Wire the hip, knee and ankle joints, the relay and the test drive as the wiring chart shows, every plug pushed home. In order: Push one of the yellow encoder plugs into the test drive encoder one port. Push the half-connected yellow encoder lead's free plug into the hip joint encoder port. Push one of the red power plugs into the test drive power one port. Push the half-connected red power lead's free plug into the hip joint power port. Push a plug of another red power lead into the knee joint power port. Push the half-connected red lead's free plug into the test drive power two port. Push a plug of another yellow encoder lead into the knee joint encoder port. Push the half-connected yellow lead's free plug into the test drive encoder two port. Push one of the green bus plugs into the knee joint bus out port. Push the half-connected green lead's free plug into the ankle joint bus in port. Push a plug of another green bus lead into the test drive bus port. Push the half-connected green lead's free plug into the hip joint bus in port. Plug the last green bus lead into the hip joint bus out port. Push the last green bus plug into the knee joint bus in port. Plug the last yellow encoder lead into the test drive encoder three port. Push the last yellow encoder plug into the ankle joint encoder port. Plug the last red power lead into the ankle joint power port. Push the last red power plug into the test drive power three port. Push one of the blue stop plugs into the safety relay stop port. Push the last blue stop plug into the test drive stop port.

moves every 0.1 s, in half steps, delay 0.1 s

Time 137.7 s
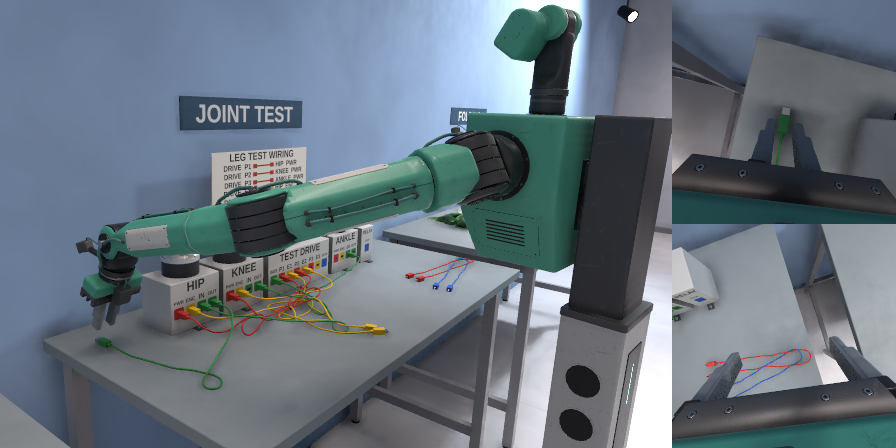C513 R604565710473593527570500571110e705522662 L375624518468593520554500584023e468549457

L502522504
L502536504500502500500
L500542503
L501538501
L501528499
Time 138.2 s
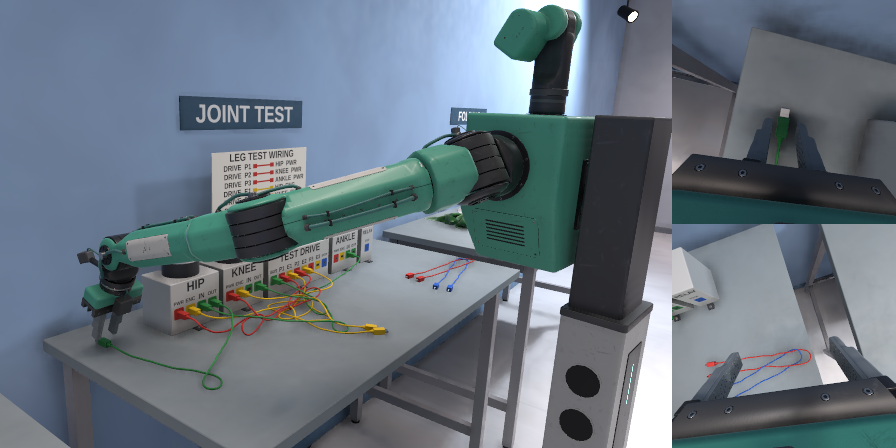C513 R604565710473593527570500571110e705522662 L375631519469593521555500584029e468552460

L501512499
L503502500
hold
hold
L500498500
L499498501
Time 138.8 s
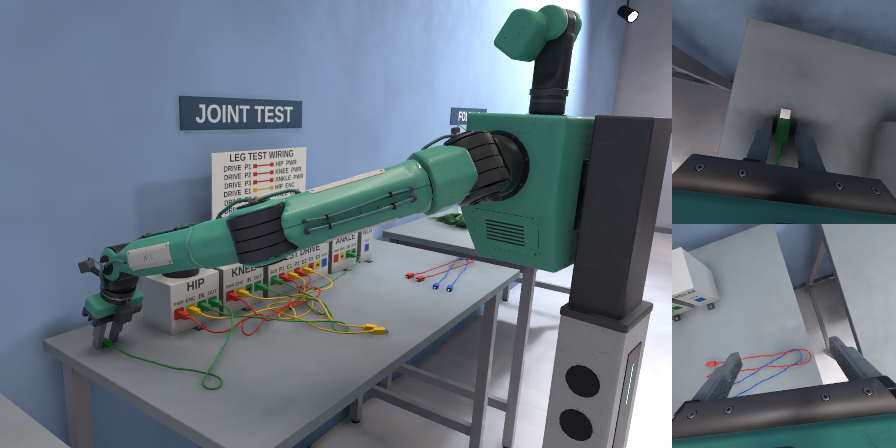C513 R604565710473593527570500571110e705522662 L375635519469593521555500584029e468554461

L499500501
L497500500
hold
hold
L500500500
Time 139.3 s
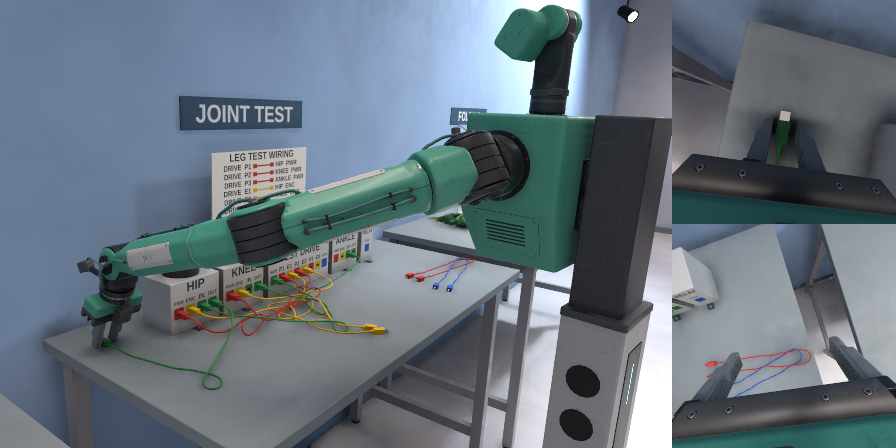C513 R604565710473593527570500571110e705522662 L375635520469593521555500584029e468555462

hold
hold
hold
L500500500500500500471
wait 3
L501490499
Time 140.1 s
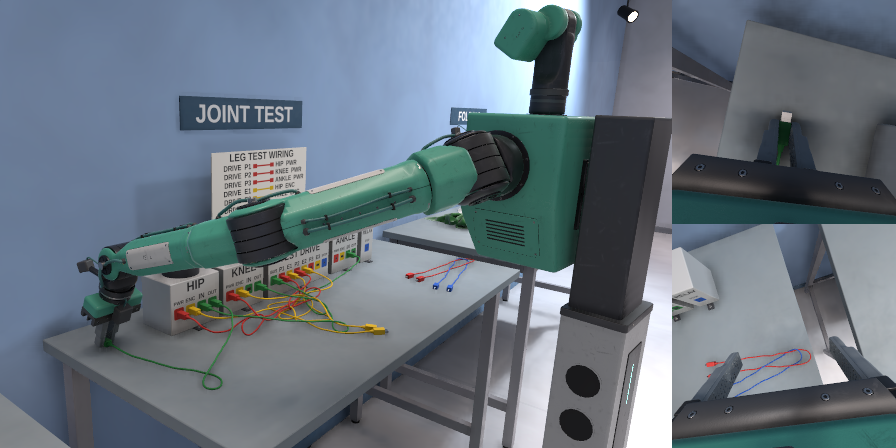C513 R604565710473593527570500571110e705522662 L374635520469593521555500584014e468555463

L501474499
L506446497e498468482
L517418497
L542408493
L578420488
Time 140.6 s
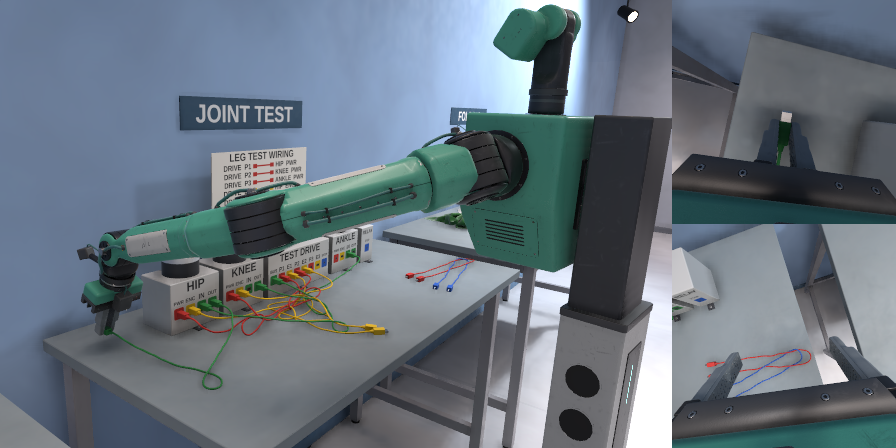C513 R604565710473593527570500571110e705522662 L376625520469593520555500584014e468549458

L603438485
L617454485
L621466492500502497500
L623476507
L620486531498502496500
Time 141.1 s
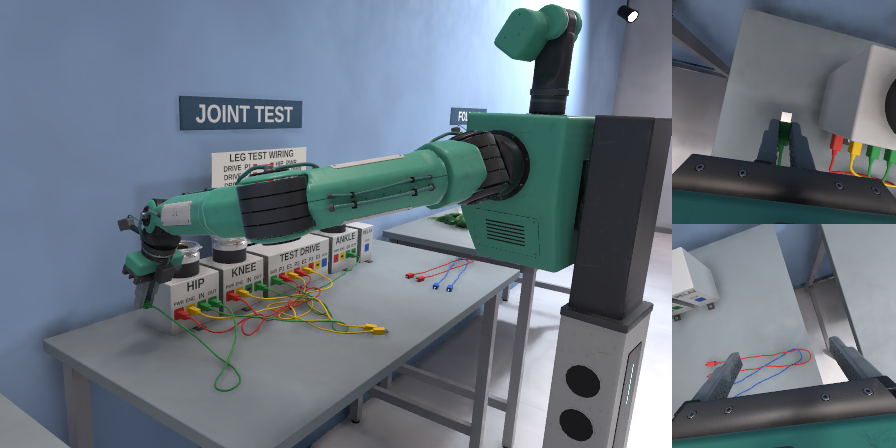C513 R604564709473593527570500571110e705522662 L401610517468593520555500584014e477537436

L607498558
L598508580500504497500
L591514590500504497500
L590516591e470524552
L588514590497502497500
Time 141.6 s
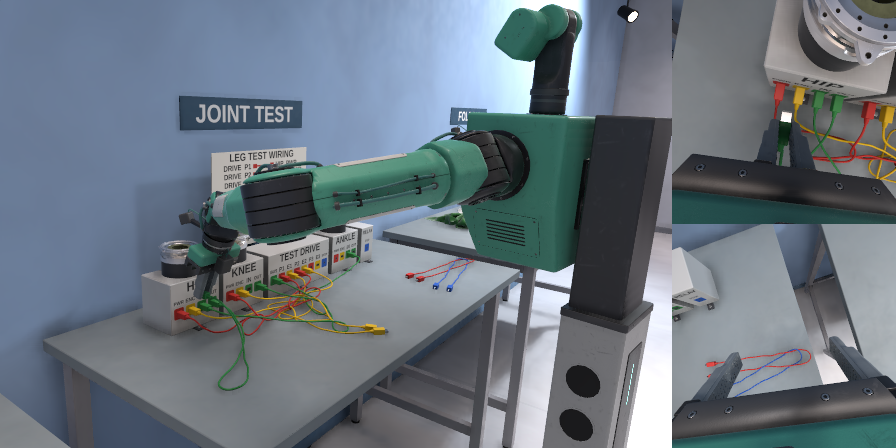C513 R604565710473593526570500571110e705522662 L431610535471594520557500582014e476539438

L587512591
L587514591500502497500
L587516591500502497500
L584518591499504499500
L560528588
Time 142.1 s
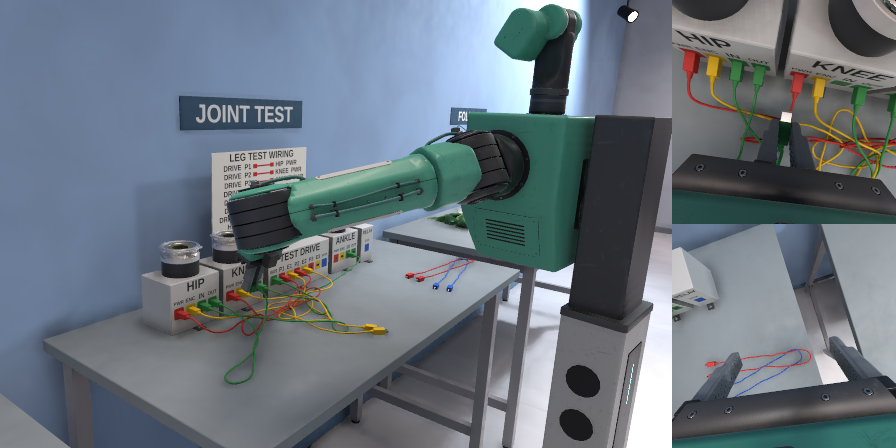C513 R604565710473593527570500571110e705522662 L453614559473594519558500581014e468550458

L519544573e486534578
L487546551500500497500
L474530530501500499500
L479514516
L490502504
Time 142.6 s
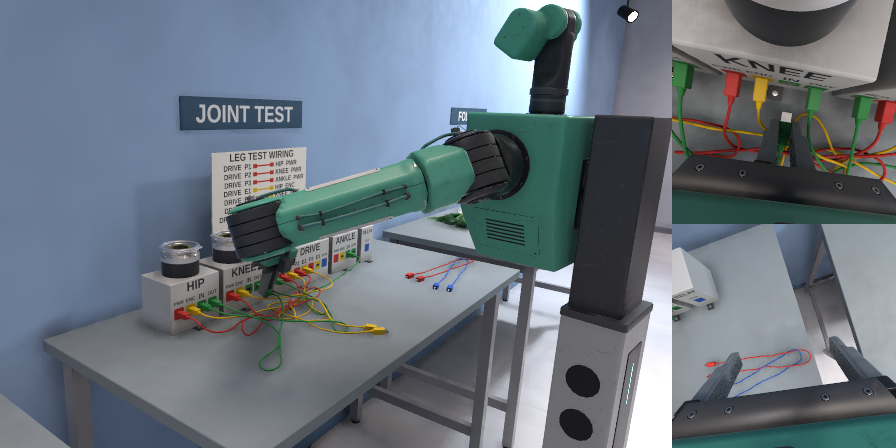C513 R604565710473593526570500571110e705522662 L455623574474595519559500581014e466556471

L497498500
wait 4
L500498497
hold
L500500497
hold
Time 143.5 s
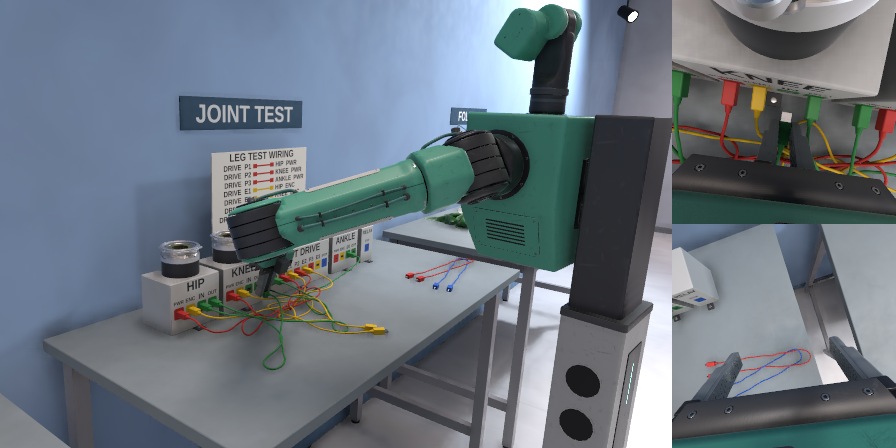C513 R604565710473593526570500571110e705522662 L454624575474595519559500581014e466556472

hold
hold
L494496500
L486494503501502499500
L485496507
L486498509
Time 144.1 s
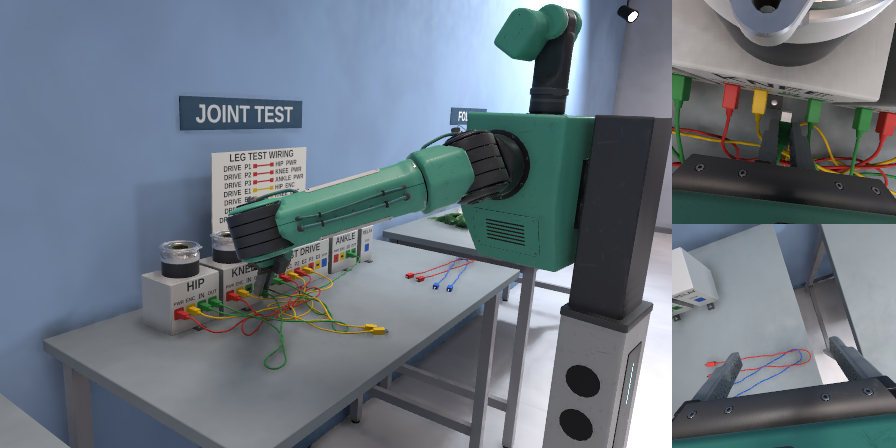C513 R604565710473593526570500571110e705522662 L453624575475595520559499580014e466556472

L487498507
L489498506
L489498506
L489498509
L489498509
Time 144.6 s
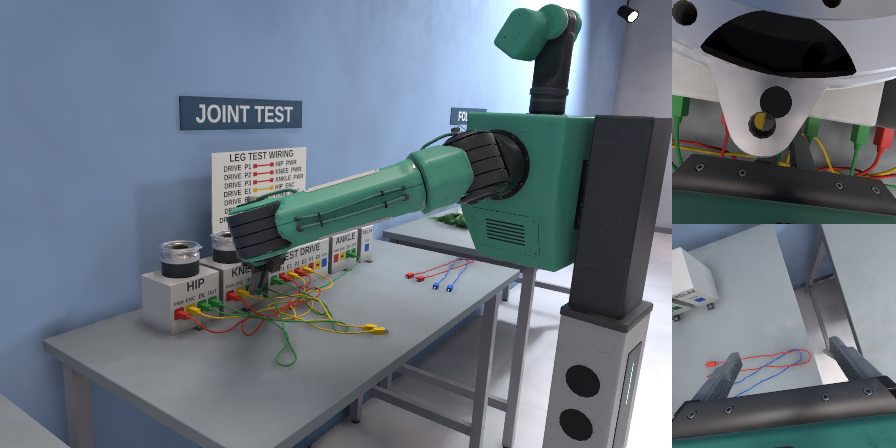C513 R604565710473593526570500571110e705522662 L449624578475595520560499580014e466556474

L486498509
L486498509
L487498507
L487498507
hold
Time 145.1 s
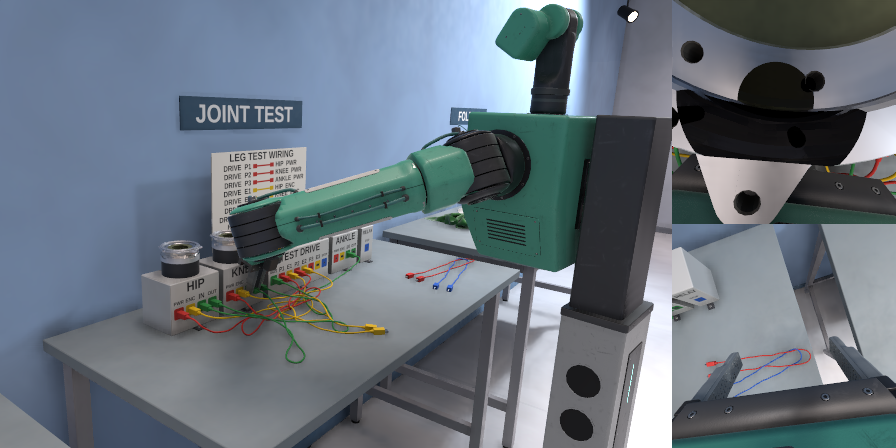C513 R604564710473593527570500571110e705522662 L447624579476595519560499580014e465557477

L494498503
L497498500
L501498499
L503498497
hold
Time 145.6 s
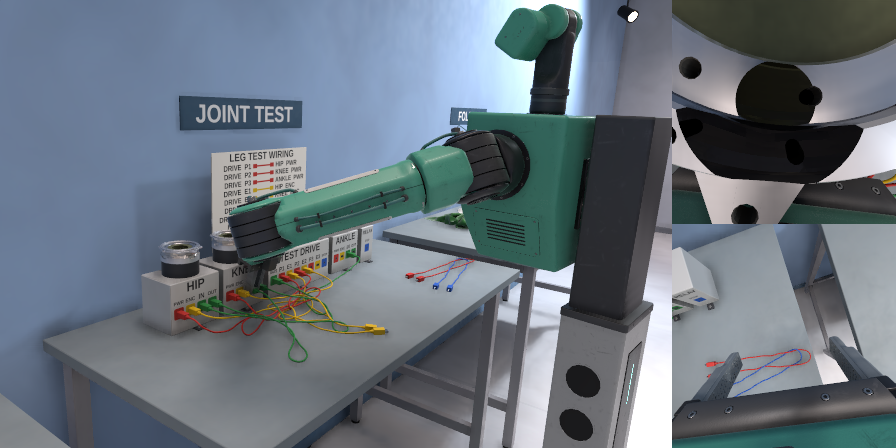C513 R604565710473593526570500571110e705522662 L447624580475595520559499580014e465557476

hold
hold
hold
L503498497500500500514
L503498497500500500508
hold
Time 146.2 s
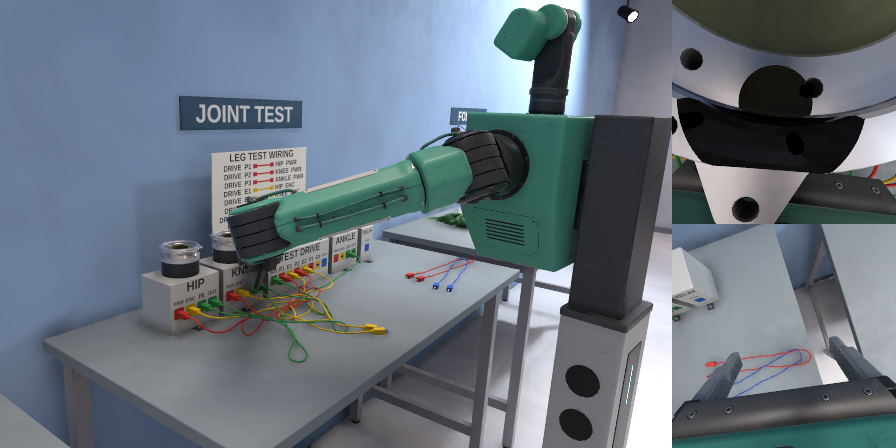C513 R604565710473593526570500571110e705522662 L447624580475595520560499580018e465557476

hold
L501488496
L506474494
L519456485500504500500
L539442474500508500500
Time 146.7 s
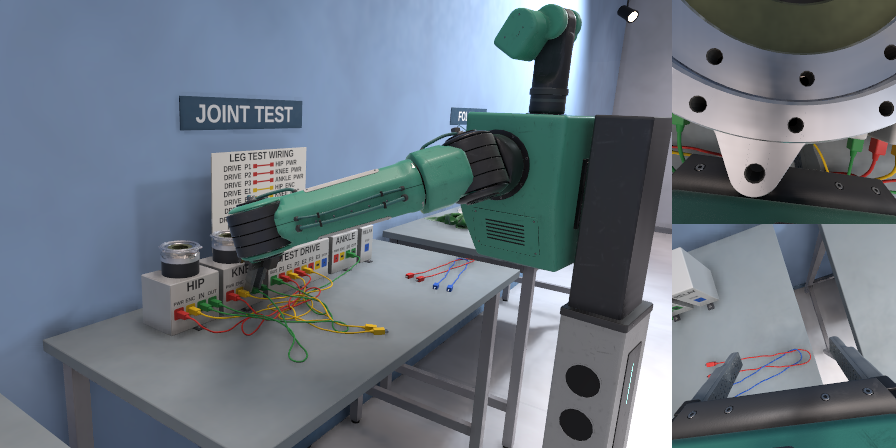C513 R604565710473593526570500571110e705522662 L447621579475595520560499580022e465556475

L559448468501528501500
L576474467501558501500e504472449
L584496470500578500500
L586506474500586500500
L586508474500588500500
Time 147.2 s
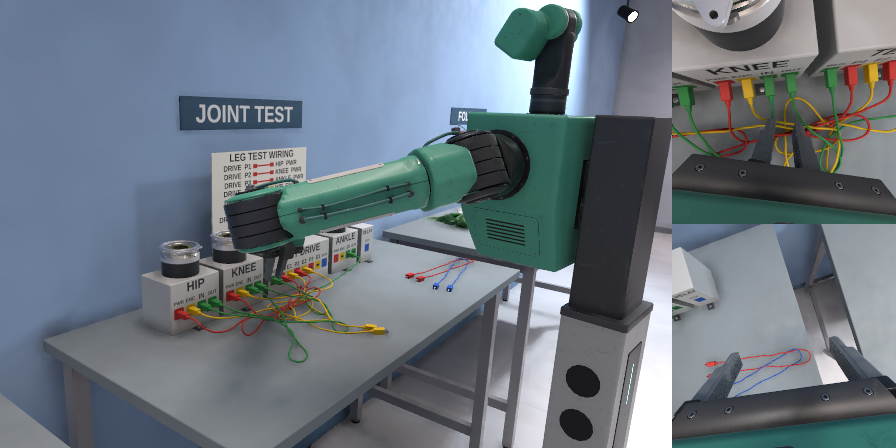C513 R604565710473593527570500571110e705522662 L463612572483594528585500553022e466549463

L587508473500588500500
L586506471501588499500
L587508470501588499500
L587508470501588499500
L586506468501588499500e499496501
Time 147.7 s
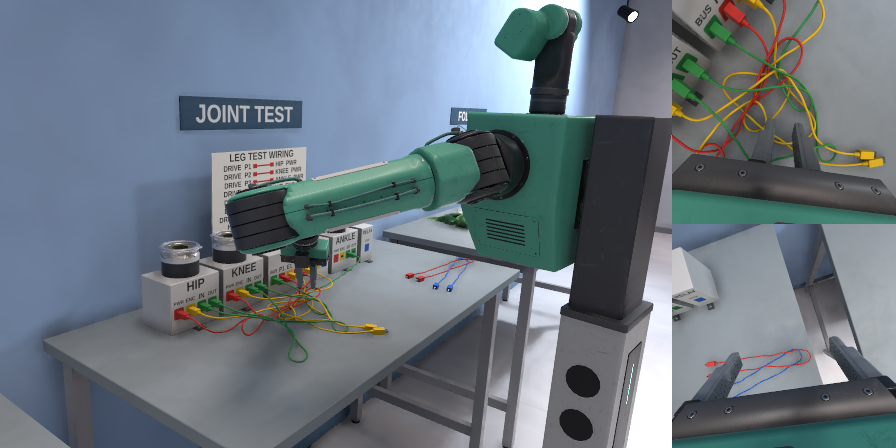C513 R604565710473593526570500571110e705522662 L486614565508594533597500476022e469548455

L584506467501590499500e496498510
L583506466501588499500e495504517
L584506464500588497500e492510526
L584506464500588497500e491516536
L577510466500584497500e490516543
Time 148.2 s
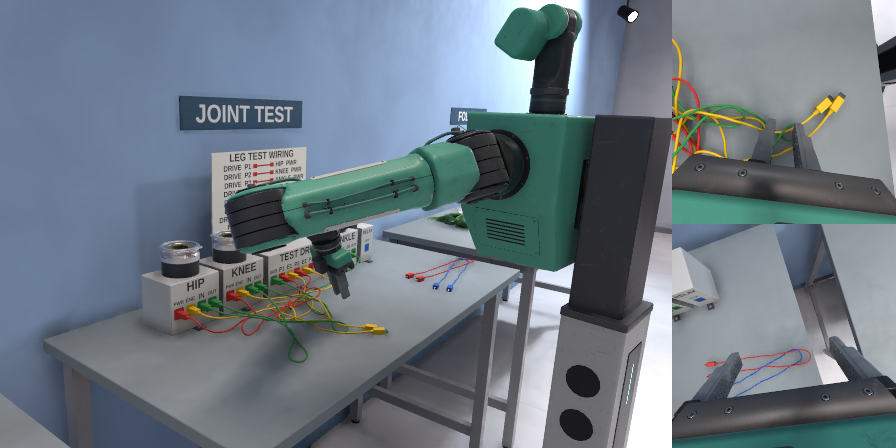C513 R604565710473593526570500571110e705522662 L508616557531593518550500414022e468548458

L570516467500576497500
L550522476501556499500
L528530485500530500500
L511526491500512500500
hold
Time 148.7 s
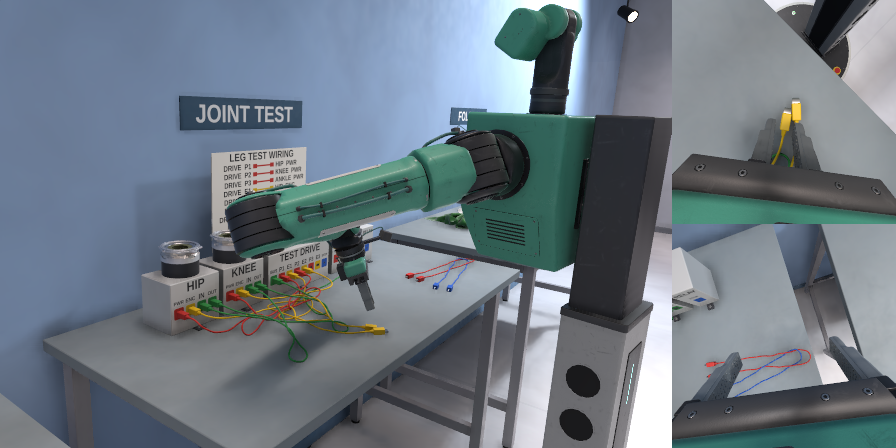C513 R604565710473593526570500571110e705522662 L524622550537593498494500400022e466554467

hold
hold
hold
hold
L490508499500498506500
L482520499500498508500
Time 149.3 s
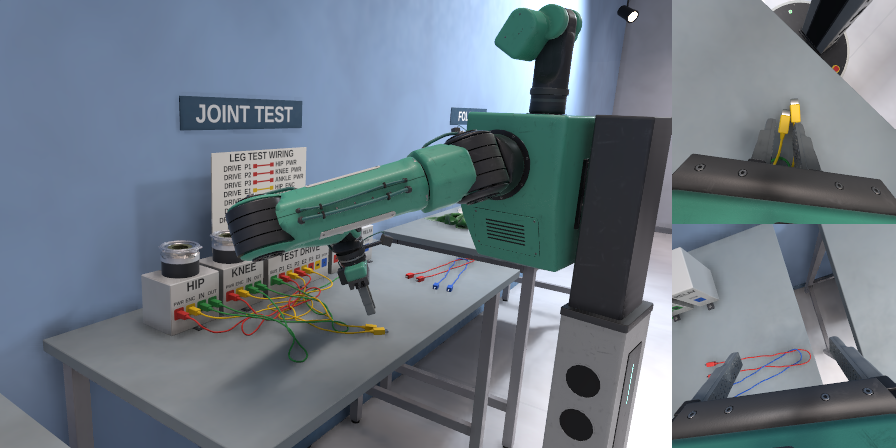C513 R604565710473593526570500571110e705522662 L524623550537593498494500400022e466554467

L480534498500498508500
L484544499
L493542499500500503500
L500530497
L507514496
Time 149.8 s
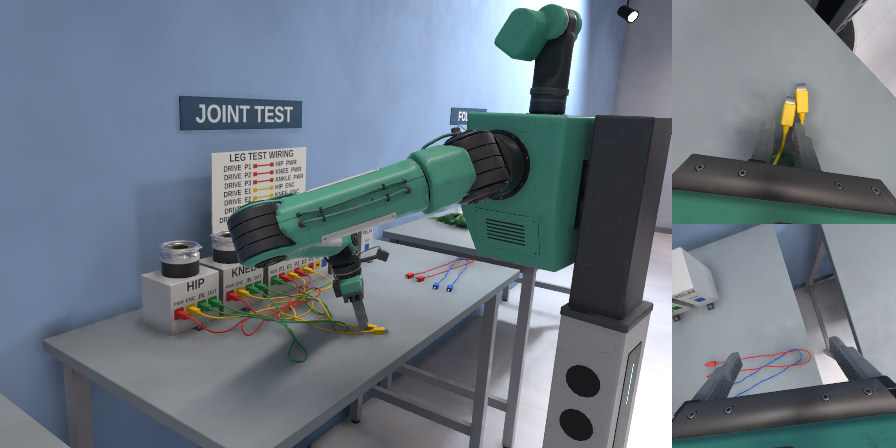C513 R604565710473593526570500571110e705522662 L520633550532595498495499400022e467557468

L510504496
L510500496
L508498494
L511498497
L514500497
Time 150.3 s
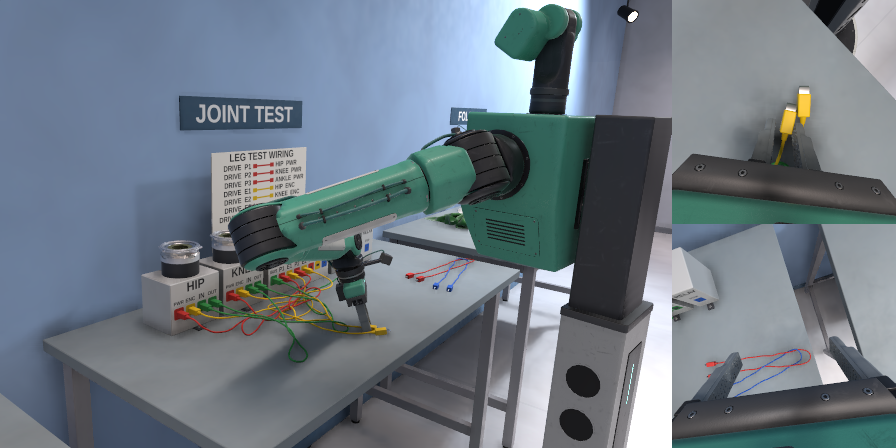C513 R604565710473593526570500571110e705522662 L522634549532595498495500400022e468558468

L513500498
hold
hold
hold
L500502497501500501478
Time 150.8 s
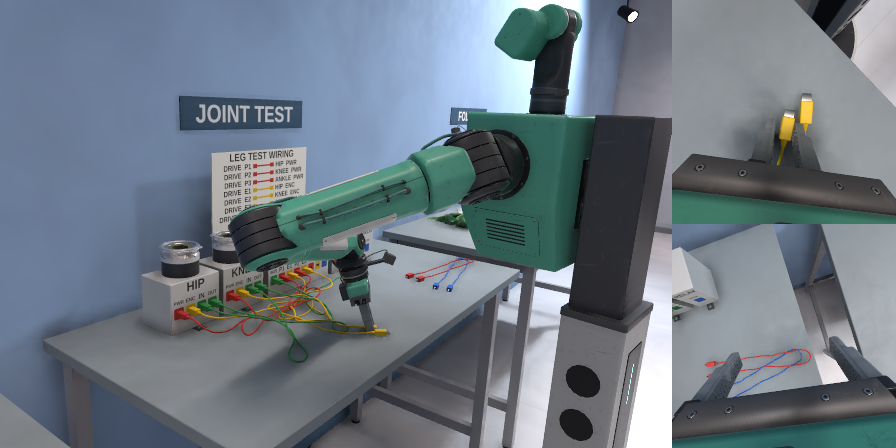C513 R604565710473593526570500571110e705522662 L524634549532595498495499400022e468558469

hold
hold
hold
L500490497
L501472499
L500444506501494499500
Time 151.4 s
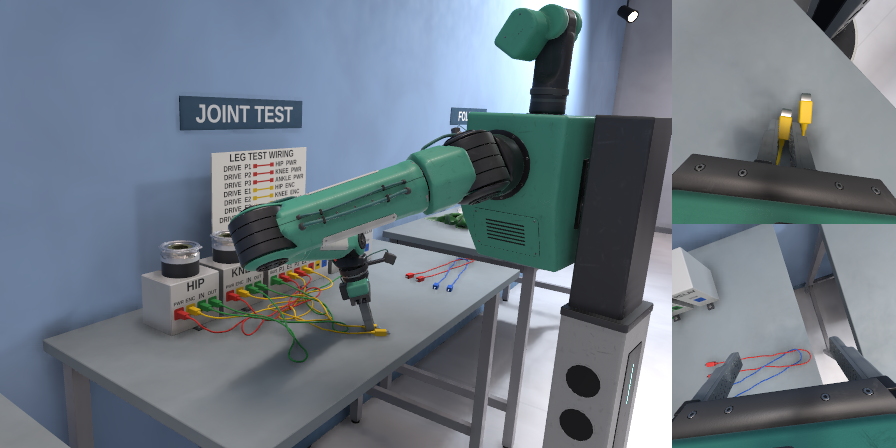C513 R604565710473593526570500571110e705522662 L524631549531595498495500400014e467558468

L498416517501482499500e490464504
L495418540499460499500
L490446571500434500500
L487476592501416499500
L484492601501410499500
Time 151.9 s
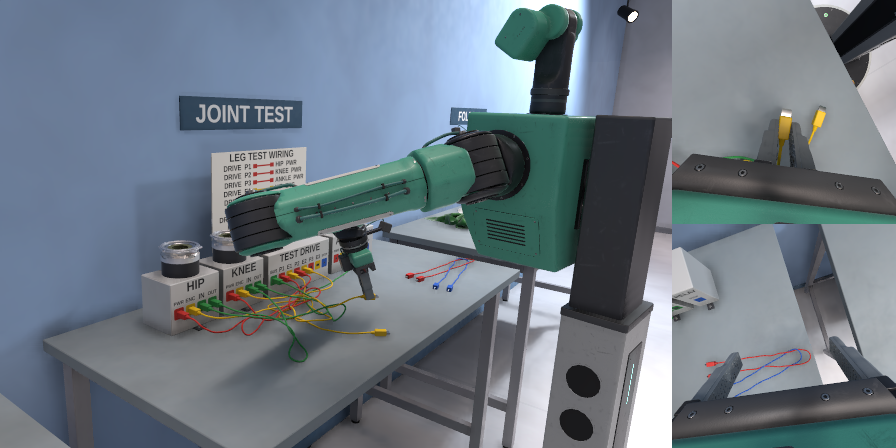C513 R604565710473593527570500571110e705522662 L522616563530595512538500408014e465554473

L482498599501408499500
L482500597503408500500
L481500595504408501500
L481498595504408501500
L480498594503408500500e515534589
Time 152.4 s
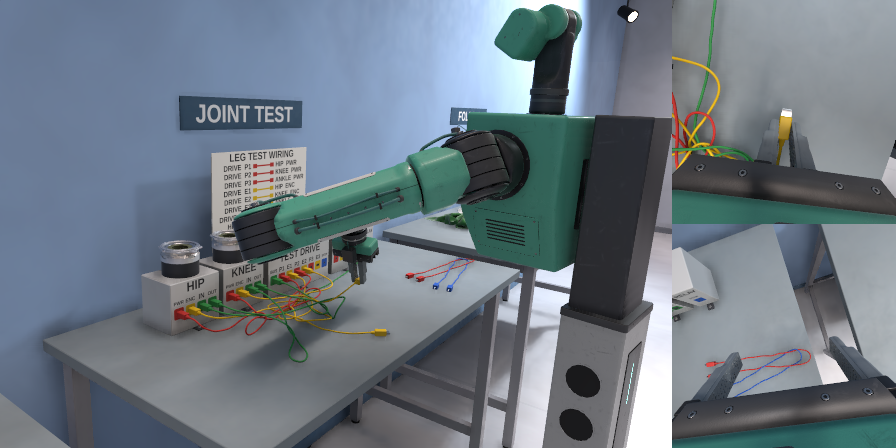C513 R604565710473593527570500571110e705522662 L517616587514594530591500459014e466561486

L478500592501408501500e521534597
L478500592501406501500e528536604
L481500590503406503500e536536607
L479500588503408503500e544532608
L477502588503410503500e551528609
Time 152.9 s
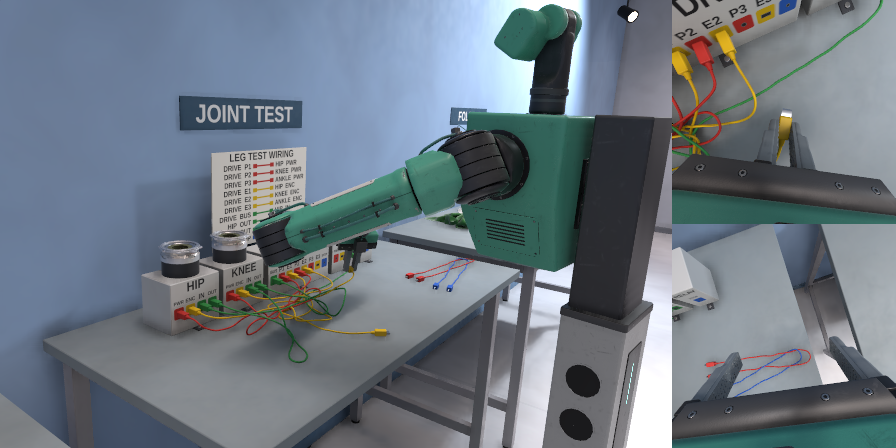C513 R604565710473593526570500571110e705522662 L511616614484594529588500548014e474571517

L469514581501422501500e549522596
L459534569501444501500
L454540551501468501500
L461532532
L473516516
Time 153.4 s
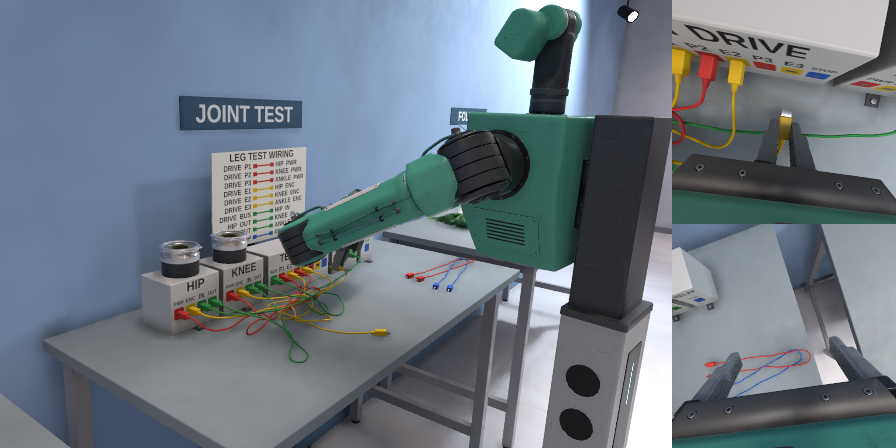C513 R604565710473593526570500571110e705522662 L502623631472594520559500581014e482575532

L487506505
L497500500
hold
hold
hold
L489494503500500497500
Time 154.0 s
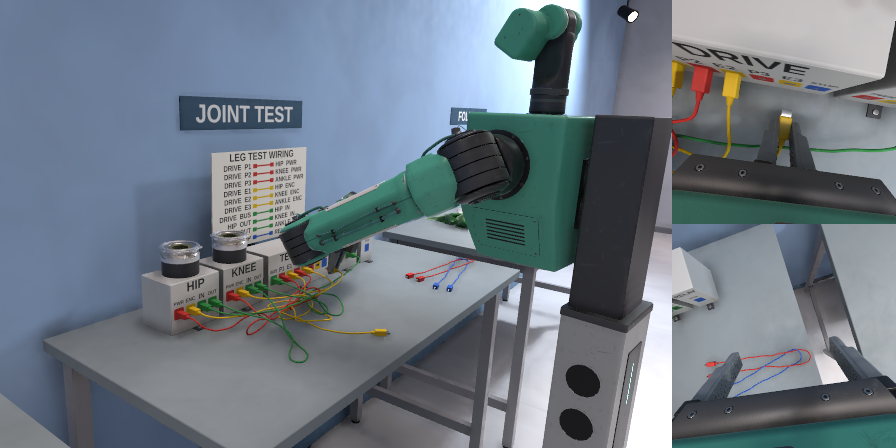C513 R604565710473593526570500571110e705522662 L500624632472594520559500581014e483576533

L479490508
L475492512500498497500
L478496512
L480498512
L483498509
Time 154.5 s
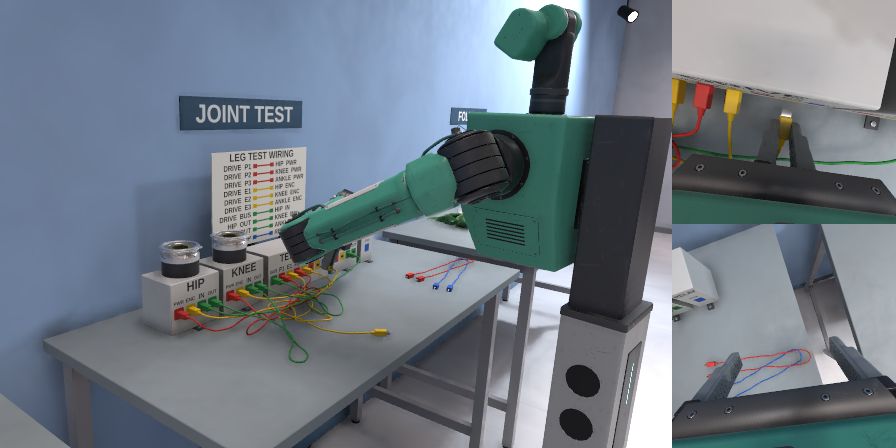C513 R604565710473593526570500571110e705522662 L495623635474595519558499581014e483574535

L489498506
L490496504
L489500506
L486500506
L485500507
